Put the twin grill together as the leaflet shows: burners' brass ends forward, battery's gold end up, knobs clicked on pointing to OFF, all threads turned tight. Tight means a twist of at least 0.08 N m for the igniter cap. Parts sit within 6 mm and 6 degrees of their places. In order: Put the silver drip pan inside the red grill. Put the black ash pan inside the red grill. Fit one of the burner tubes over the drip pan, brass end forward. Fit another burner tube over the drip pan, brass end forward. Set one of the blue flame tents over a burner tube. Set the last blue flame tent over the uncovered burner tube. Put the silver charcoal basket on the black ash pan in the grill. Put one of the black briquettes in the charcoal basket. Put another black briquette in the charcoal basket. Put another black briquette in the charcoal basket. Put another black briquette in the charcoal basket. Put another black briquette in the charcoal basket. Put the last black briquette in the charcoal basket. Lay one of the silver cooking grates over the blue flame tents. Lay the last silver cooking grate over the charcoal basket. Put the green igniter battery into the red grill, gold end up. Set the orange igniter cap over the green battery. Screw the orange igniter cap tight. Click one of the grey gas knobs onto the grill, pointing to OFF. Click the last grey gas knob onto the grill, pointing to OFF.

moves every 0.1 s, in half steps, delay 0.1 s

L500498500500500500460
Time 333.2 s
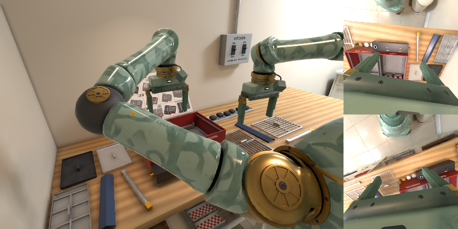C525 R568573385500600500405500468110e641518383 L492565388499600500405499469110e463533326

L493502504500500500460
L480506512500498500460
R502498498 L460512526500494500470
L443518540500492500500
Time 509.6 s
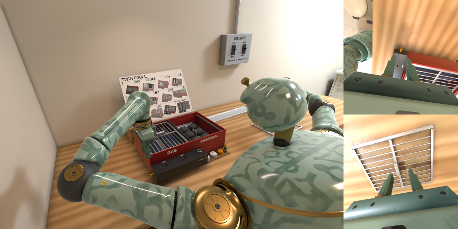C525 R665635504500600499411500454040e668590433 L468611389500600500455500589027e440578326

hold
hold
B503499499
B507497497
B508496496
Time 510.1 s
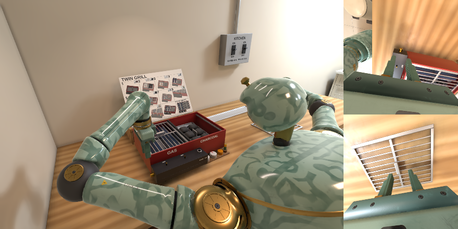C525 R666635505500600499411500454040e669590434 L468611391500600501455500590027e440578328

B505497497
L502498498
hold
hold
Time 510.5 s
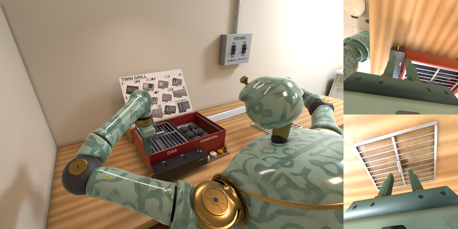C525 R667635506500600499411500455040e669590435 L468611393500600501456500590027e440578331

R500500500
hold
hold
hold
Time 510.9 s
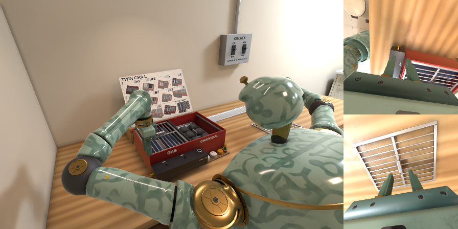C525 R667635507500600499411500455040e669590435 L468611394500600500456500590027e440578331

hold
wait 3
R504516497
R507534496
R507548496
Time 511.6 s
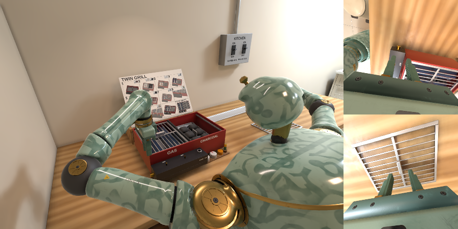C525 R668639506500600499411500455040e670591434 L468611394500600500456500590027e440578331

R504552497
R502544498
R502528500
R502514500
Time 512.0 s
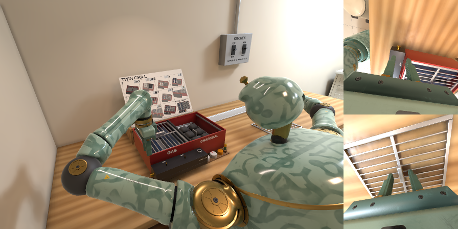C525 R668649506500600499411500455040e671595434 L468611394500600500456500590027e440578331

R500504498502500500460
R500500498
hold
hold
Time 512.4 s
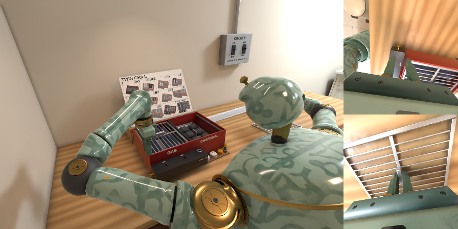C525 R668649506500600500411500455012e672595433 L468611394500600500456500590027e440578331

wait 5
R502500500
hold
hold
hold
R502482500
R502460500
R498432498
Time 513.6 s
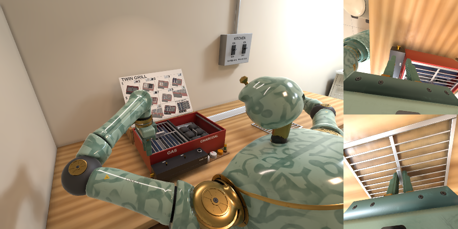C525 R669648506500600499411500455012e672594433 L468611394500600500456500590027e440578331

R496408499
R498400498
R496404499500498502500
R480398492500492502500
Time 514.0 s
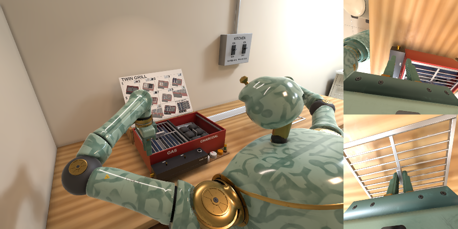C525 R668627506500600499411499454012e669587435 L468611394500600500456500590027e440578331

R459394480500486500500
R428418466502476500500e513468485
R401450453502466500500
R391476445498462500500
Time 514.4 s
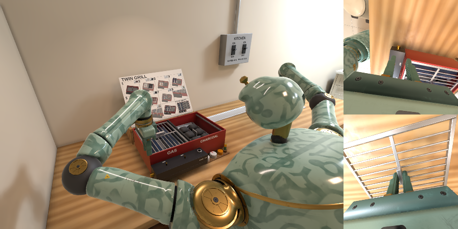C525 R657611501501600500418501443012e670581433 L468611394500600500456500590027e440578331

R384488442498460502500
R382492442498460502500
R382492442498460502500
R380494441498460502500
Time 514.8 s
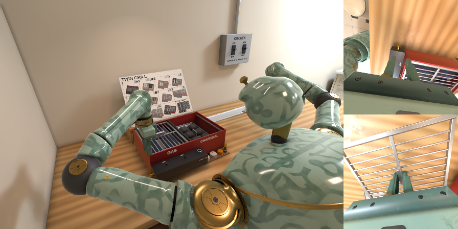C525 R632610488501600500439500421012e670580433 L468611394500600500456500590027e440578331

R382494440498460500500
R384492442500460500500
R382492442500460502500
R384494440498460502500
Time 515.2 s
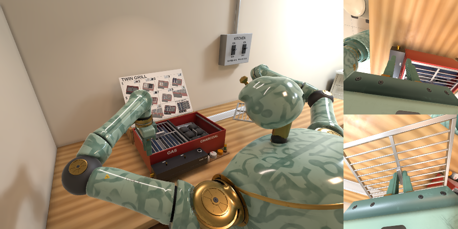C525 R606610476501600500465500406012e661578438 L468611394500600500456500590027e440578331

R384494440498460500500
R384494442500460500500
R382494440500460502500
R384494440500460502500
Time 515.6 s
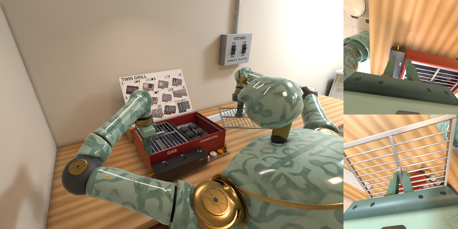C525 R581610464501600500495500400012e645575444 L468611394500600500456500590027e440578331

R384492442500460502500
R384494442500460500500e397502515
R386494441500460500500e393504507
R399494447498466502500
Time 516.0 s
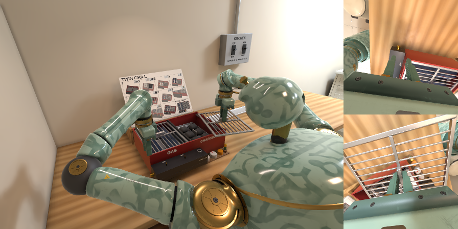C525 R556610451501600500526500403012e622574447 L468611394500600500456500590027e440578331

R418492455500472502500
R443494469500480502500
R465494480500488502500
R484494489
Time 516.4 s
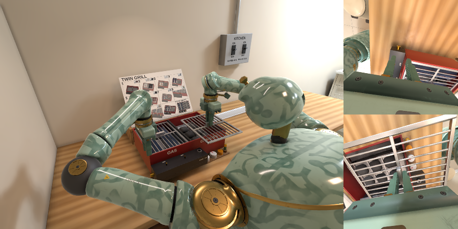C525 R540610443500600499544499410012e609574446 L468611394500600500456500590027e440578331

R495494495500498500500
R499494496
hold
hold
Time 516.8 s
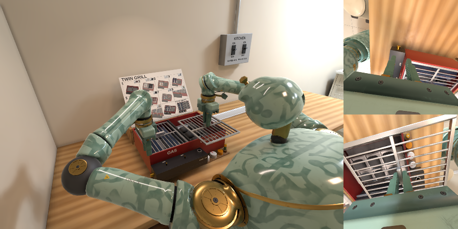C525 R538610442500600499545499411012e608574445 L468611394500600500456500590027e440578331

hold
R500494498
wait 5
R504494497
hold
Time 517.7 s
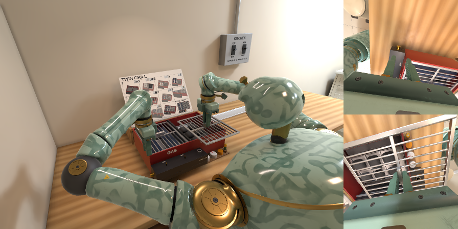C525 R538610442500600499545499411012e608574445 L468611394501600500456500590027e440578331

hold
hold
R492496512
R484498530
R472504555
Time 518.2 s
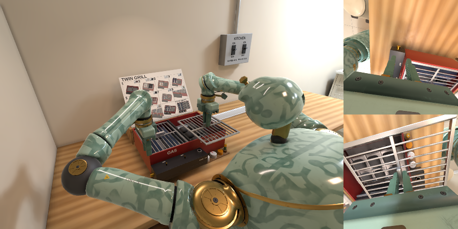C525 R536610445500600499546499411012e606575445 L468611394500600500456500590027e440578331

R466506572502500500500
R462508575
R465506570
R476504552
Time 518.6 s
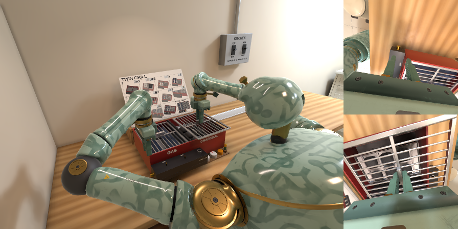C525 R529613460501600499546498411012e594578442 L468611394500600500456500590027e440578331

R488502529502500500500
R495506513
R498512502
R502518498
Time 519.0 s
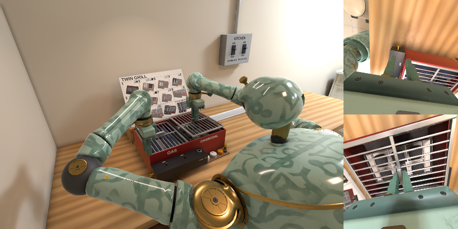C525 R526615466501600499546499411012e591581441 L468611394500600500456500590027e440578331

R502518498
R502514498
R502510498
R502502498e498514500
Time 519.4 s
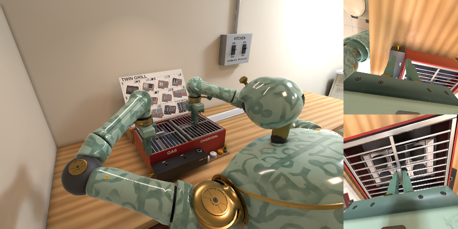C525 R526620466501600499546499411012e592584442 L468611394501600500456500590027e440578331

Re496510499
hold
hold
R502500498500500500516
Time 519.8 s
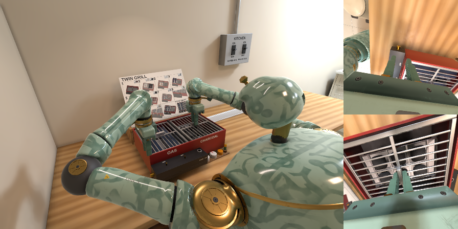C525 R526621466501600500546499411012e591585442 L468611394501600500456500590027e440578331

hold
hold
hold
R500496500
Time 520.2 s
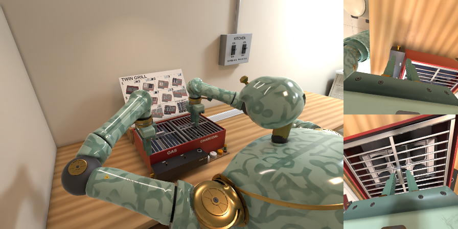C525 R526621466501600500546499411028e591586442 L468611394500600500456500590027e440578331

R500482498
R502466498
R505444495500504500500
R514428489500514502504
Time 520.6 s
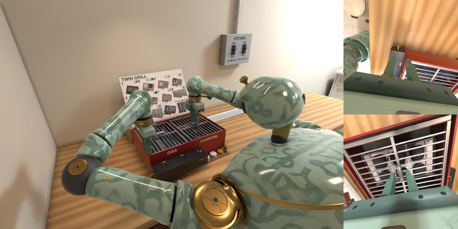C525 R526616466501600499545499411028e591580441 L468611394500600500456500590027e440578331

R538432474498538509500
R563452459496560513500
R576474452497572515500
R580492449497576517500
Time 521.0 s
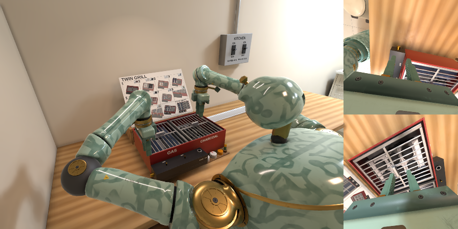C525 R536603459493600500513501401032e610572445 L468611394501600500456500590027e440578331

R579498447499578516500
R580500449501578514500
R580510453503576514500
R573524457505570513500
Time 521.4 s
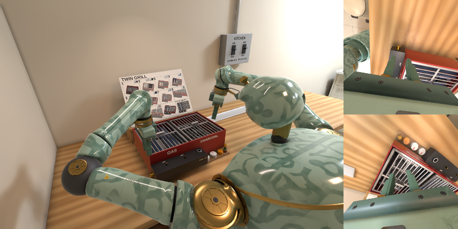C525 R553603449483598509455501410032e636567444 L468611394501600500456500590027e440578331

R553538469504550509500
R531548481503528504500
R513540491500512500500
R504524497
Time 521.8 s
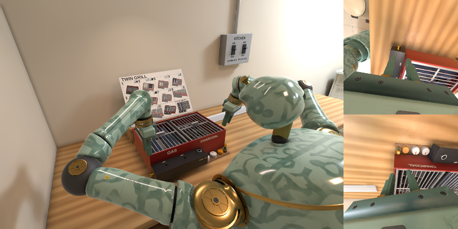C525 R563612443482597519429500429032e645569443 L468611394501600500456500590027e440578331

R502510498
R502502498500500500500
hold
hold
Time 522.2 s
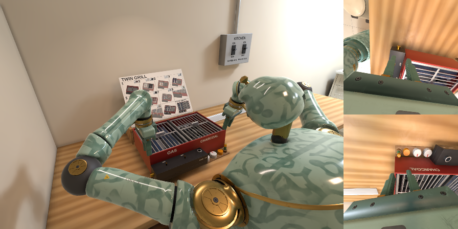C525 R563614443482597518429500430032e645570443 L468611394500600500456500590027e440578331

hold
hold
R500500500
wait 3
B498499500
B492498500
B489498500
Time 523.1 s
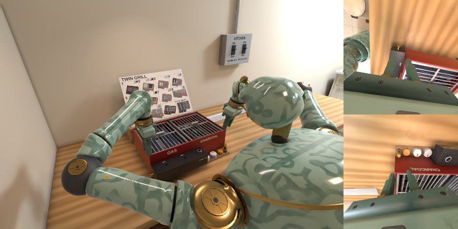C525 R563614443482597518429500430032e646570442 L469611393501600500456500590027e442578330

hold
hold
hold
hold
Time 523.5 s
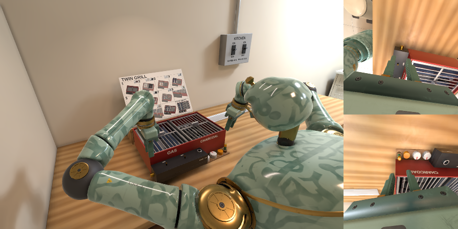C525 R565615441482597518429500430032e647570440 L470611391501600500456500590027e442578328

hold
hold
hold
hold
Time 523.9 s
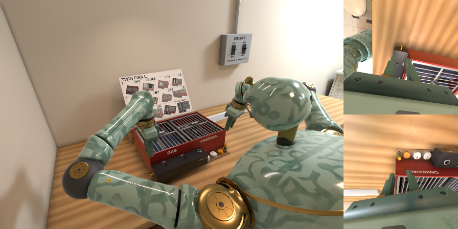C525 R565614441482597518429500430032e647570440 L470611391500600500456500590027e442578328

hold
R502516498
R502536498
R502550500
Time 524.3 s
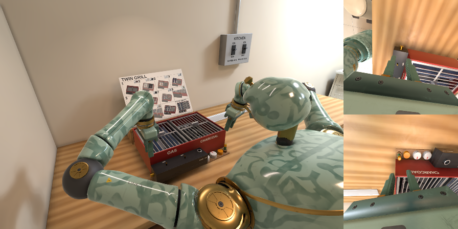C525 R565617441482597518429500430032e647572441 L470611391500600501456500590027e442578328

R502558498
R502544498
R502524498
R500510498
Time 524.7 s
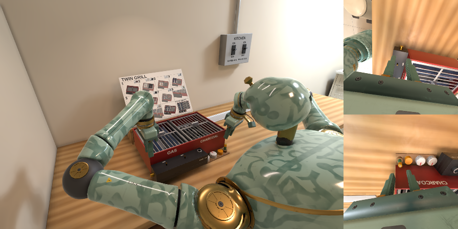C525 R565627441482597518429500430032e647578442 L470611391500600500456500590027e442578328

hold
R500500500
hold
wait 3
R498512502
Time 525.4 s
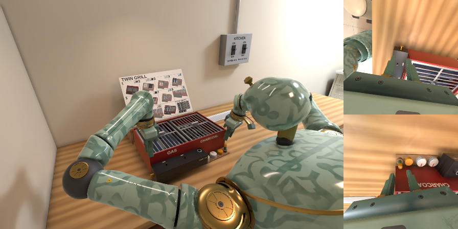C525 R565628441482597518429500430032e647578443 L470611391500600500456500590027e442578328

R497526505
R495538505
R495544503
R496536503
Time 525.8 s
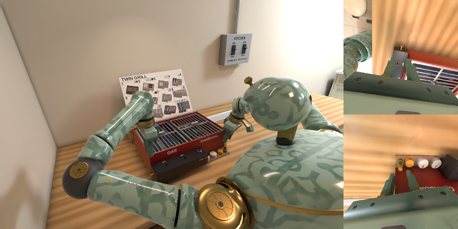C525 R564635442482597518429500430032e646583444 L470611391500600500456500590027e442578328

R500522502
R500510500
R500504498500500500468
hold
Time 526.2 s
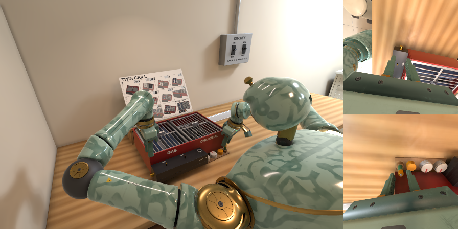C525 R564640442482597518429500430032e646585444 L470611391500600500456500590027e442578328

hold
hold
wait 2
R508500498
R518500496
